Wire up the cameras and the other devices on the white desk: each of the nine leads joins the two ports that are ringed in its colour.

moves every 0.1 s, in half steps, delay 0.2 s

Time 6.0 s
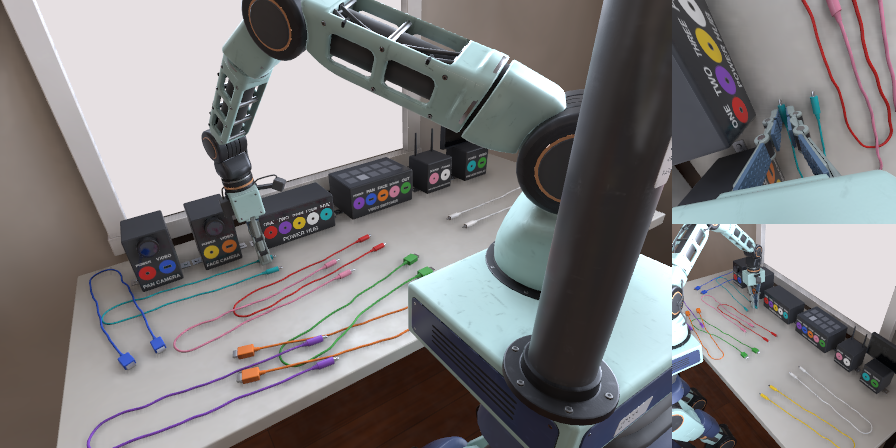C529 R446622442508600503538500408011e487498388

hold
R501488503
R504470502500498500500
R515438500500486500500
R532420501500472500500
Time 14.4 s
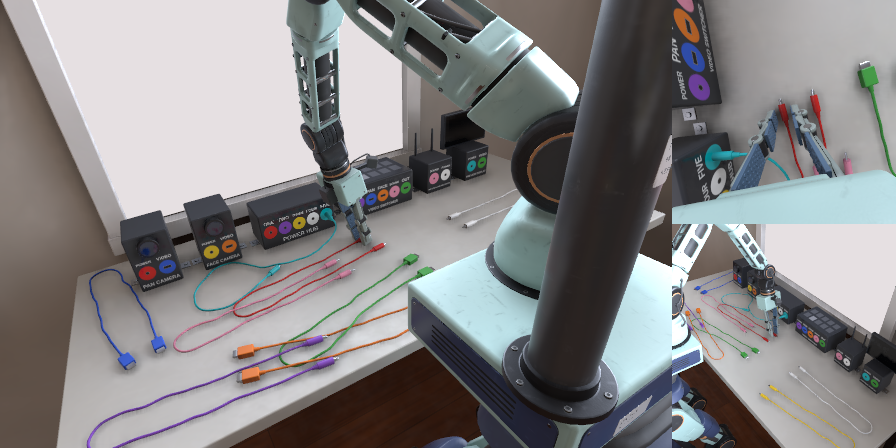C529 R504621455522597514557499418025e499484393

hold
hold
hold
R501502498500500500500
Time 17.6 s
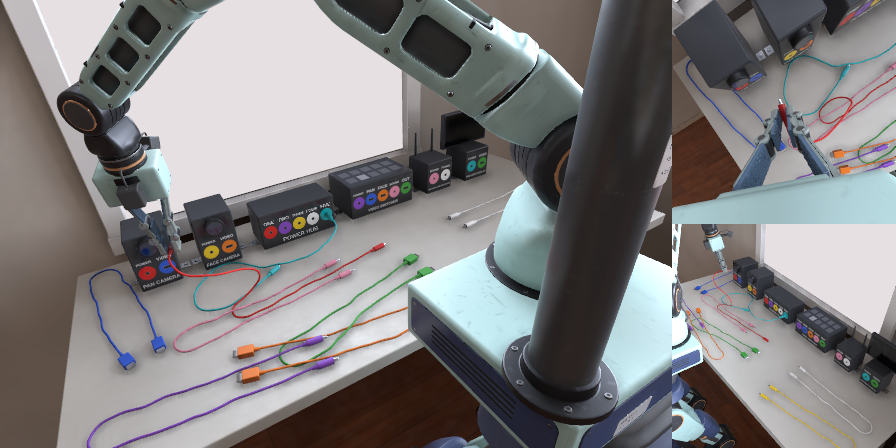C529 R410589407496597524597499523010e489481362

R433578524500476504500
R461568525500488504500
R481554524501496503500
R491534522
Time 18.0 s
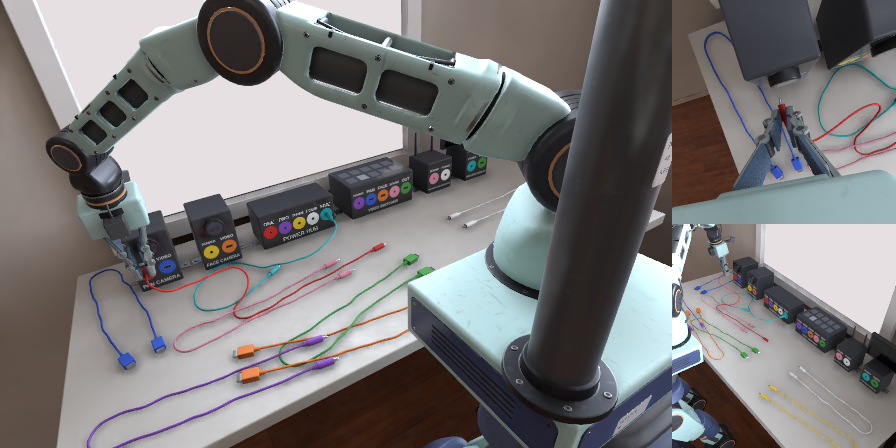C529 R393605411490597522590499544010e478502369

R493514517
R496502509
R498500504
R499500502
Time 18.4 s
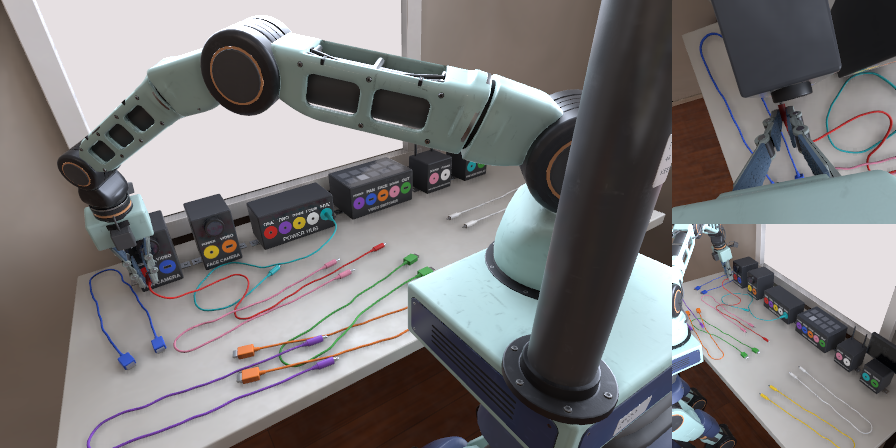C529 R391611415489597522590500544010e475510373

hold
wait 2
R497502503
R496504505
R496504509
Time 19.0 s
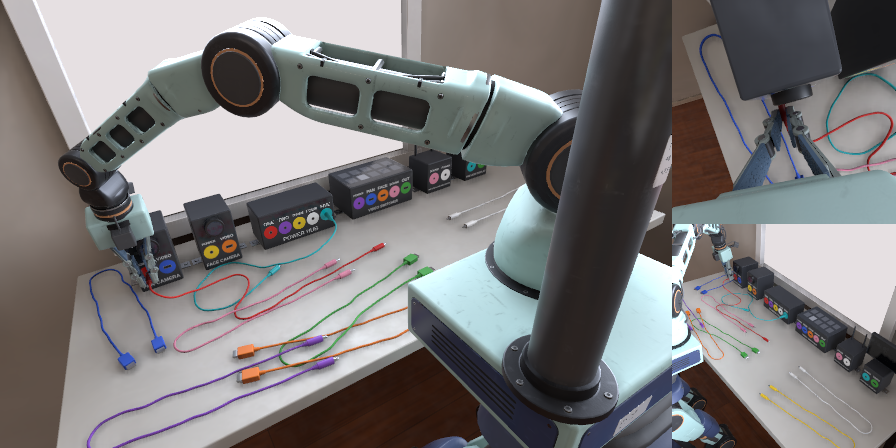C529 R390611416489597522590500544010e475511373

R495500511
R494498515502500501500
R491498520
R490496524504500502500
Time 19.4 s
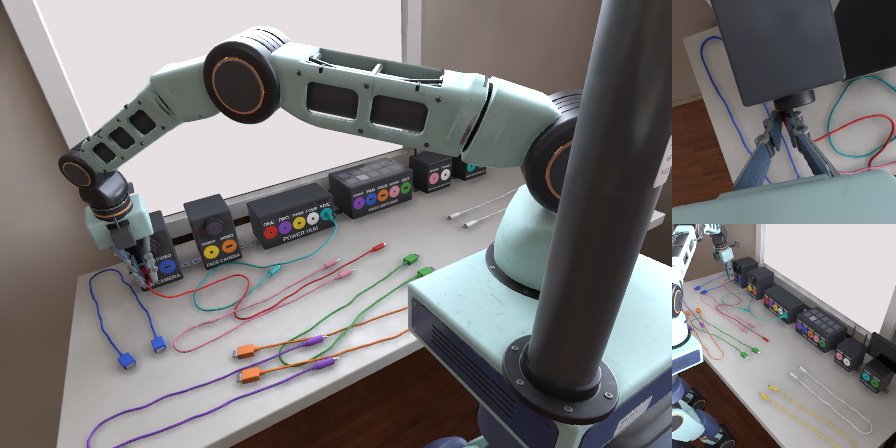C529 R389612417489597522590500545010e475514374

R486496527506500502500
R486496527
hold
R495498511503498503500
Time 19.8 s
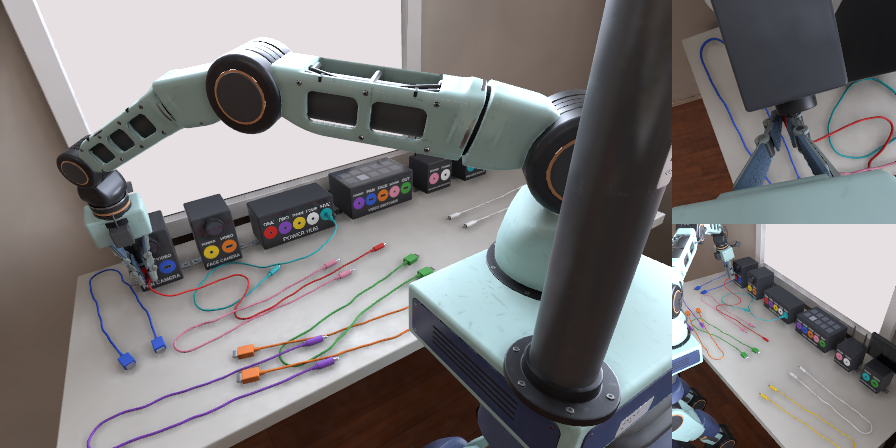C529 R389612418490597522590499544010e474517375

R498500504501500503500
R502500501
R503500497
R503500497500500500500
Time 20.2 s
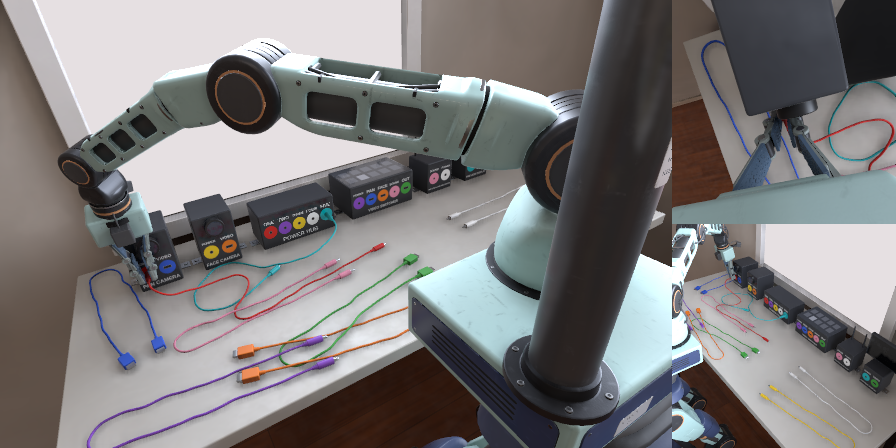C529 R389612419489597522590500545010e474516375

hold
hold
R500500500500500500500
hold
hold
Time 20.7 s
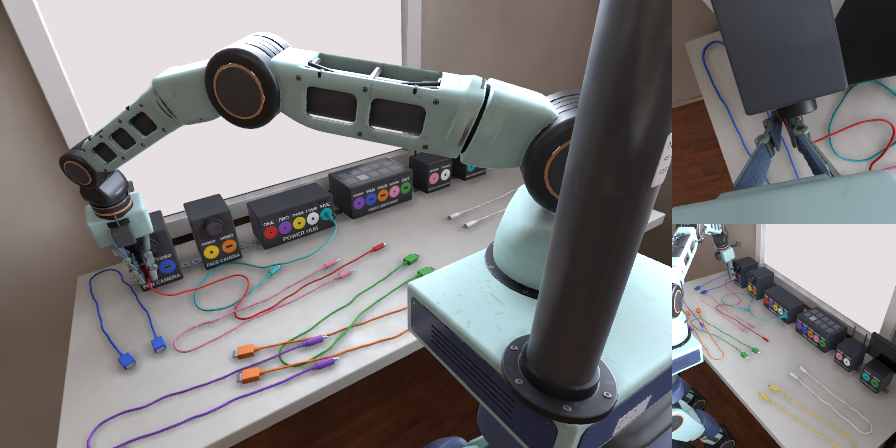C529 R389612419489597522589500545010e475515375

hold
R501500498500500500510
R501500498500500500508
hold
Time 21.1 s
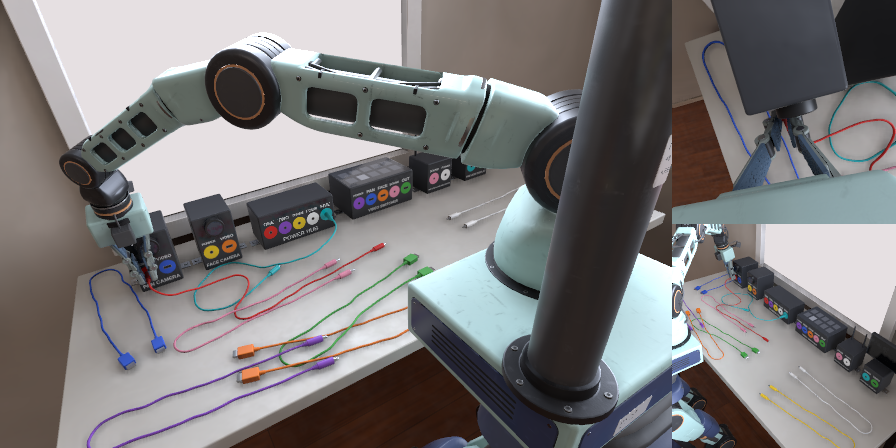C529 R389612419489597522589500545011e475515375

hold
R502494496
R507484488
R521470481500504500507
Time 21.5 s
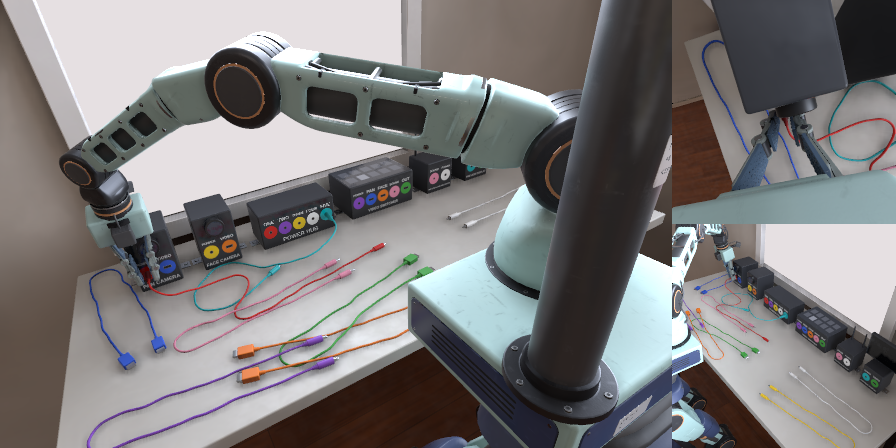C529 R389612418489597522589500545019e475515375

R545458480501514498500
R572458489501528498500
R597478513500544500500
R615496532498556499500
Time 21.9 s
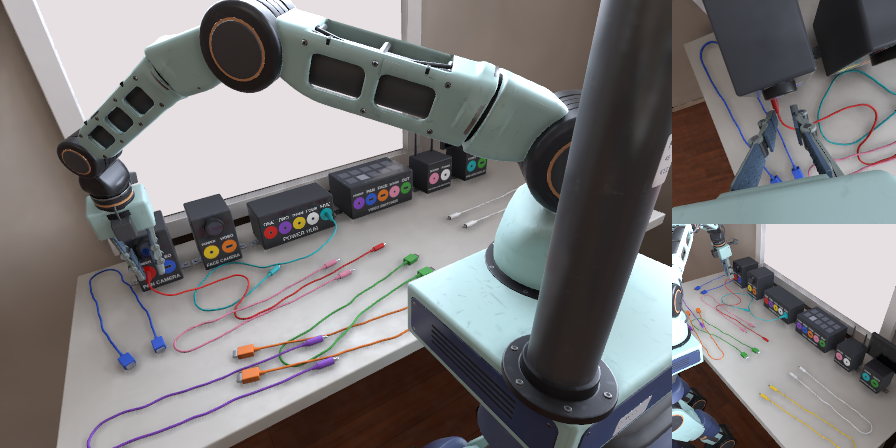C529 R396605414490597524593500538026e477504371

R623502537498560499500
R621500537500560500500
R621502537501560498500
R614508534501556498500
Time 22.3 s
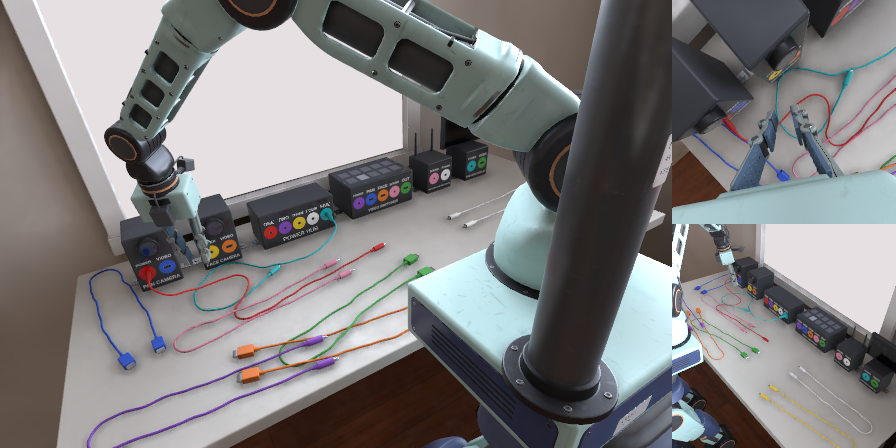C529 R421603421500597525600501497026e484488368

R606518532501552498500
R589524527499544497500
R569530521499534497500
R545530513501522498500
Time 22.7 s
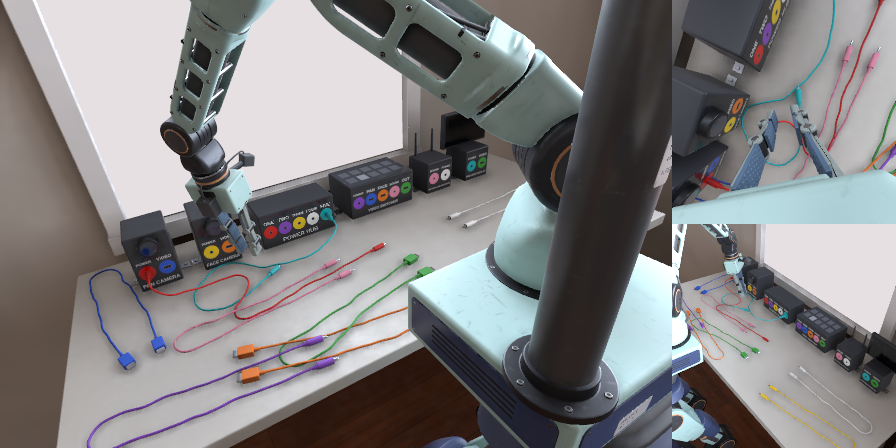C529 R445606428510597523590501457026e489482367

R522524505
R506516502501502498500
R500508500
hold
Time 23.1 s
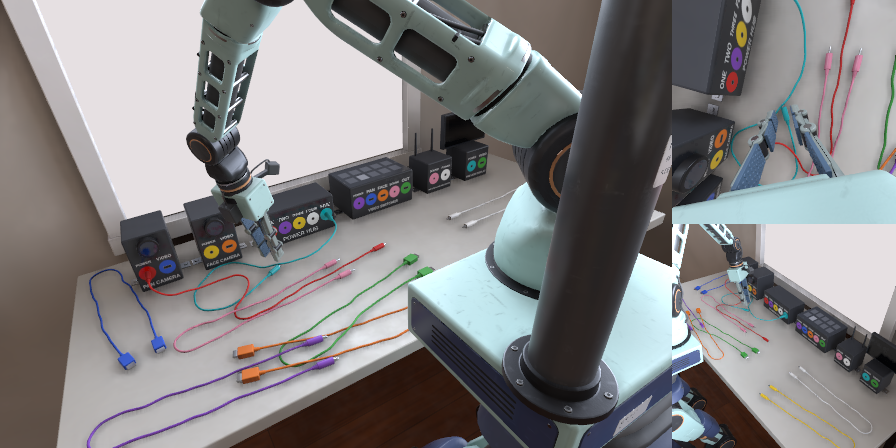C529 R454611430514597522584500445026e489483369

hold
R492510492500500500492
R487522484498500499500
R486534481
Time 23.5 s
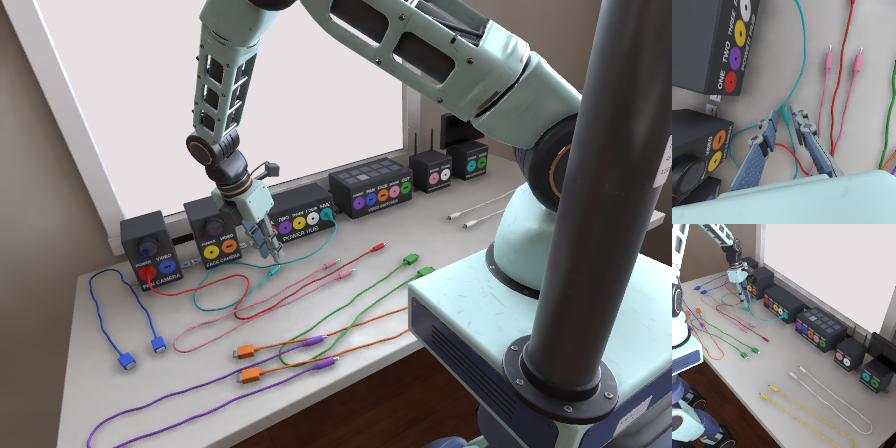C529 R453612430514597522584500445026e488484369

R487540484498498499500
R494534489
R497522497500500500500
R502510505
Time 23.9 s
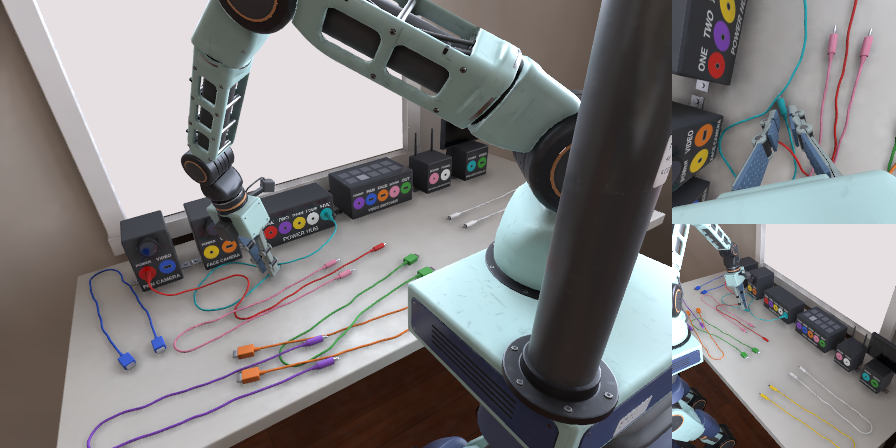C529 R451620426515597521584498446018e484489368

R506502511
R510502513
R509502510
R506502507
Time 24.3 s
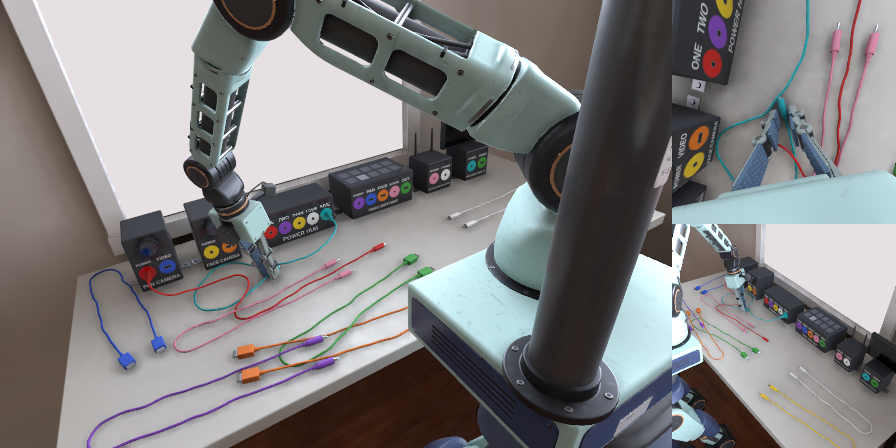C529 R451621427515597521584499446017e484490369

hold
hold
R501502503
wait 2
R504502502
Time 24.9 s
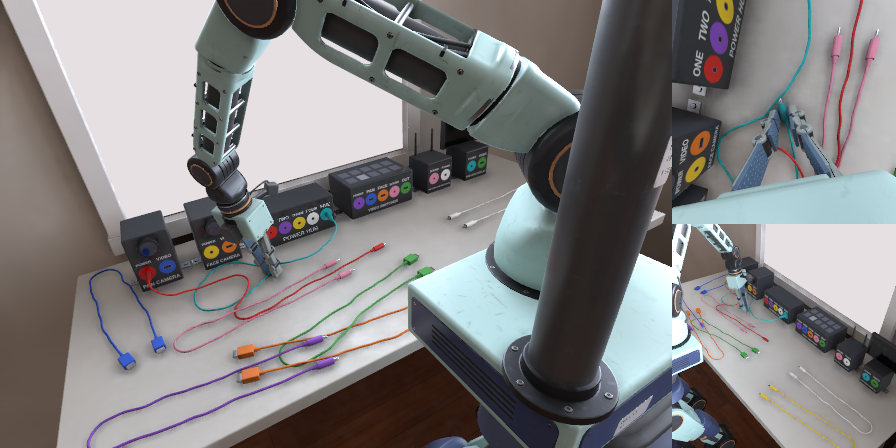C529 R452621428515597521584499446017e484490370

R504504500500498500482
R504504500
hold
hold
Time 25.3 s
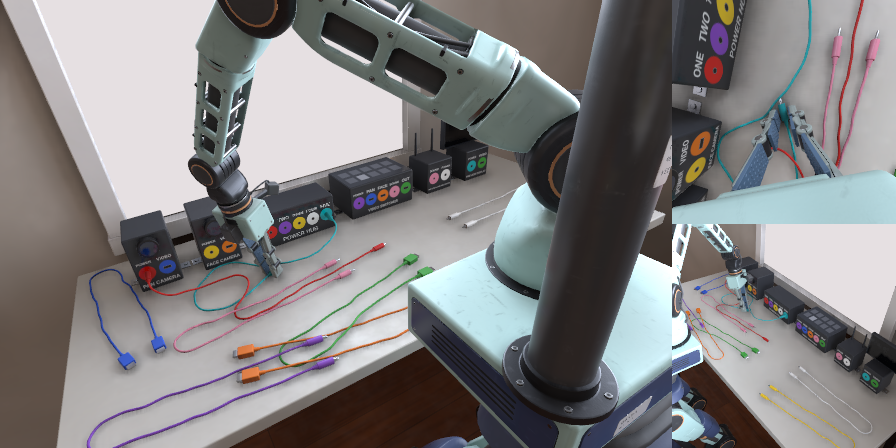C529 R452621428514597521584499446018e484490370

hold
hold
hold
R503502499
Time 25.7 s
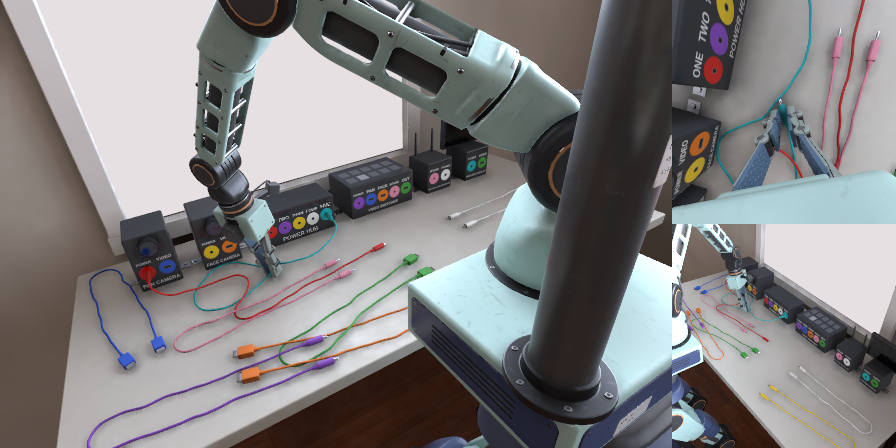C529 R452621428514597521584499446011e484490370

hold
hold
hold
R493498486
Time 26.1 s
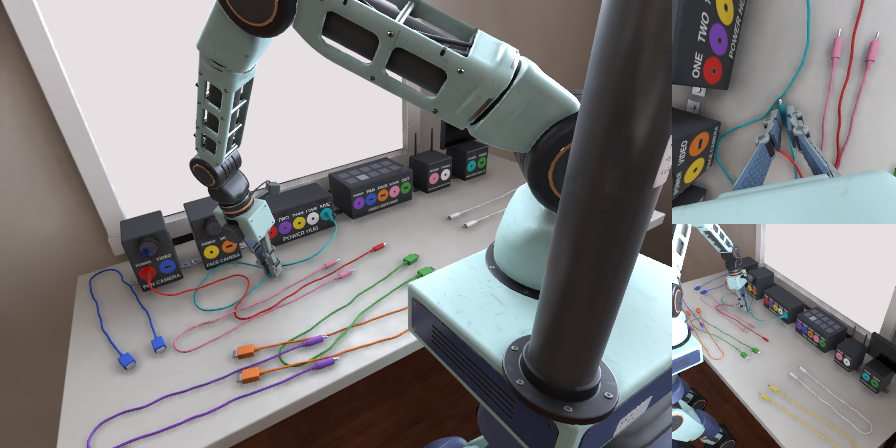C529 R453621428514597521584499446010e484490370

R485494474
R477476466
R477452466
R493420482500498500500
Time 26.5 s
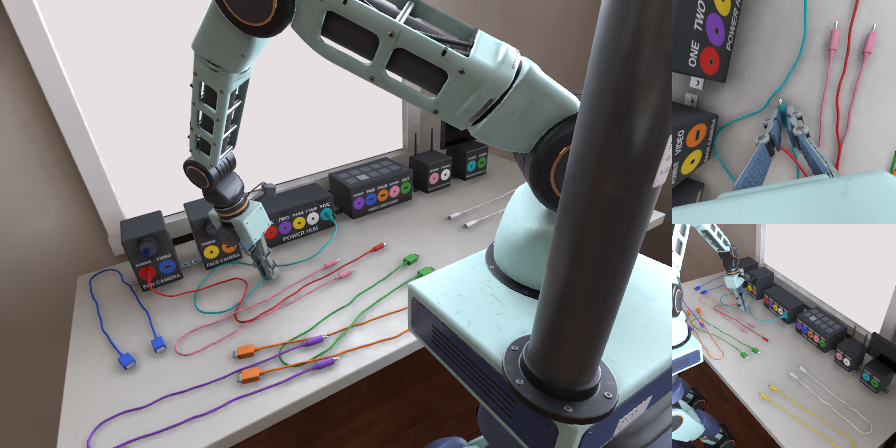C529 R451620425515597521584499446010e484490368

R510392502
R530378517498496499500
R547388529498492499500
R575428547501486498500
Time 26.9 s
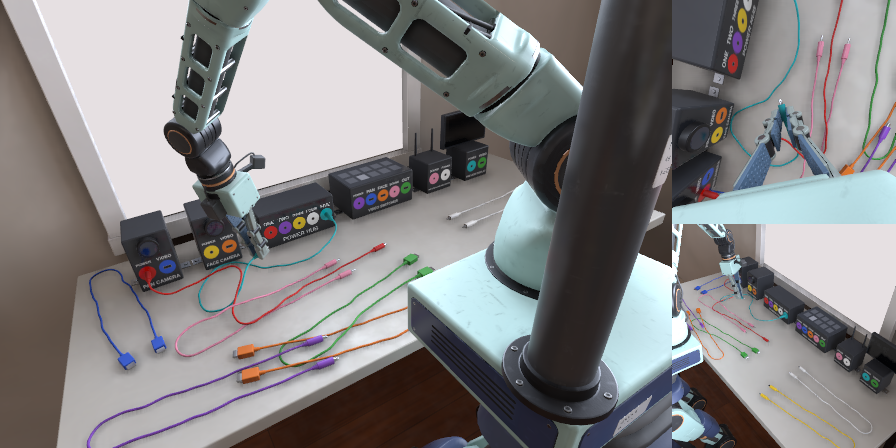C529 R450601422514597521585499448010e490479363

R602472561501482498500
R612506568498478499500
R610516569498478499500
R606506567501480498500
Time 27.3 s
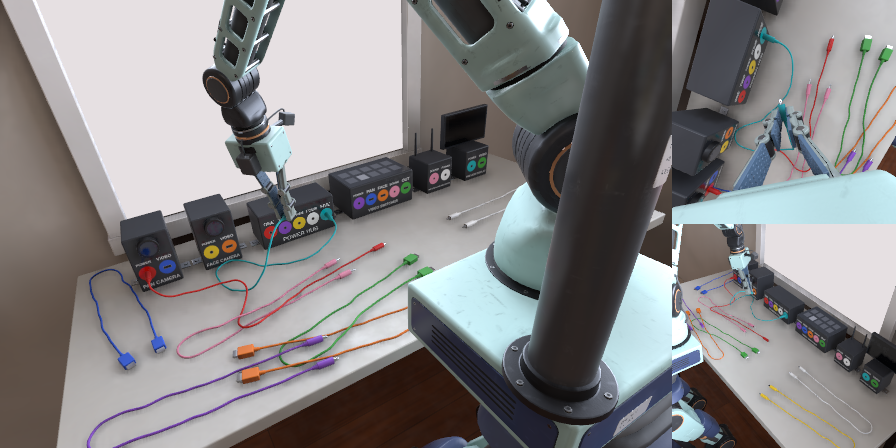C529 R468588433511597522591499458010e505466366

R597490563501482498500
R595478562500482500500
R591476563500482500500
R595488562501482498500
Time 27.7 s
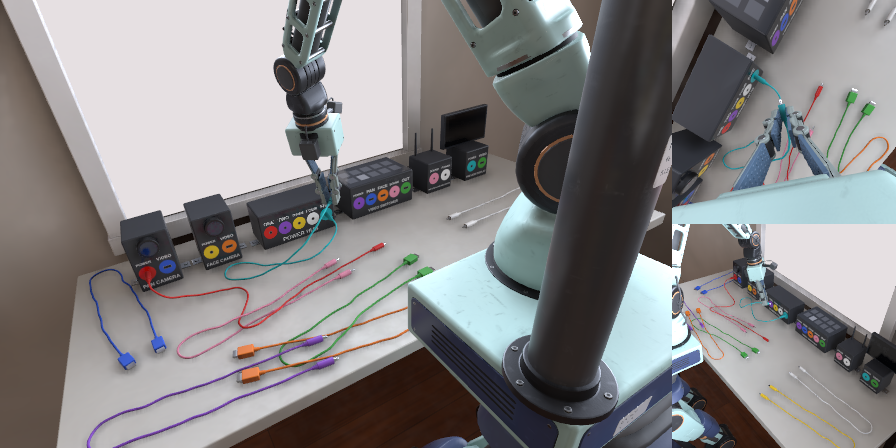C529 R491588447508597523596499473010e516461375

R600506562501482498500
R604514566500480500500
R607516565500478500500
R609516566500478500500
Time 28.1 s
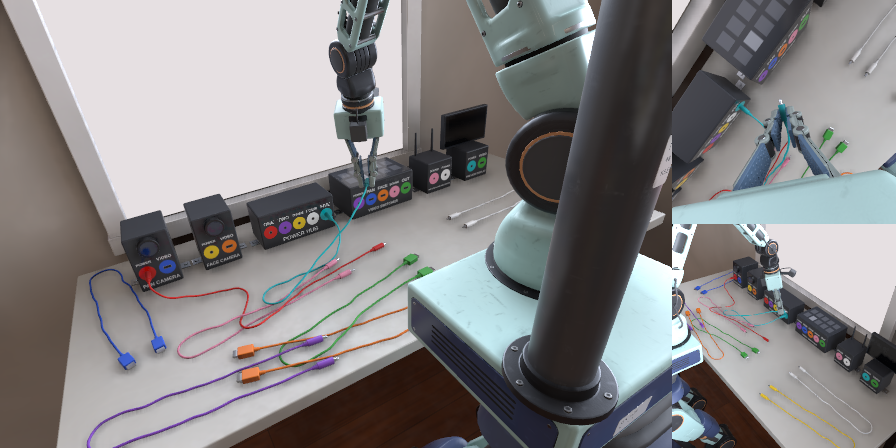C529 R512587461504597524599499487010e528458383

R607516565500480500500
R607518565502480501500
R607518565502478501500
R608516563501478498500
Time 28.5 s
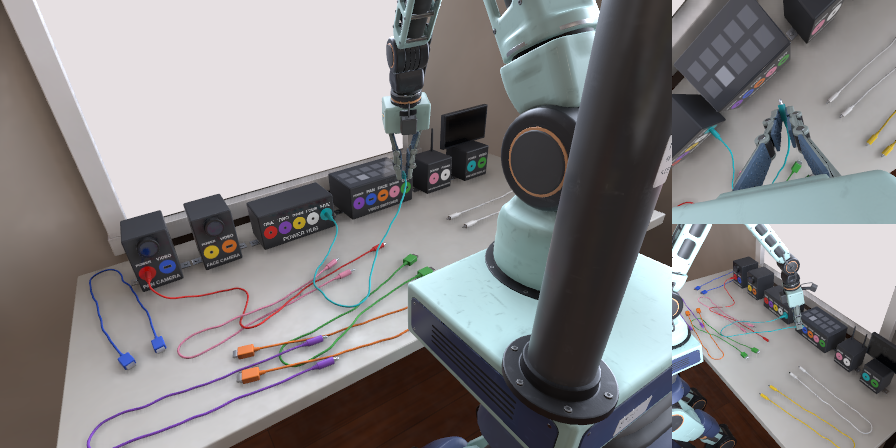C529 R536591475500597524600499503010e542460395

R608516563501480498500
R606516563500480500500
R608516563502480501500
R605516565502480501500
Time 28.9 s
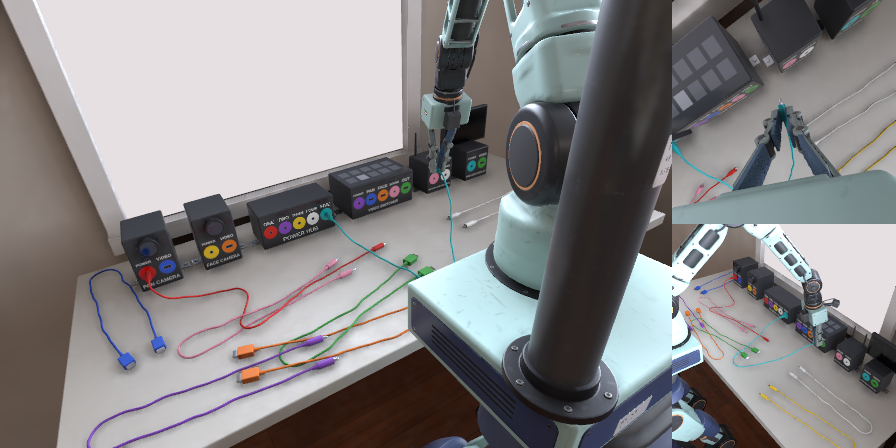C529 R560595489496597524598499519010e558466407

R607518565501480498500
R606518563501480498500
R603520564503480499500
R582532557502484501500
